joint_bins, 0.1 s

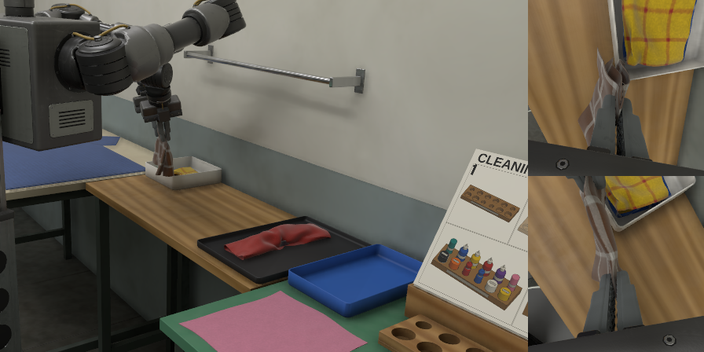R joints 108 7 -111 114 -63 -13 -40, 501 -21 197, 34 15 -93, 79 -58 20, 5. L joints 100 16 -103 92 -67 5 41, 566 68 186, 11 -19 -98, 79 -58 20, 4. Torso joints 745. Base. Camera -811 -1273 598, 80 54 -27, 57 -82 5

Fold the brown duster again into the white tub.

128 125 127 118 131 126 112 14 127 134 129 129 131 121 131 0 128 128 128 128
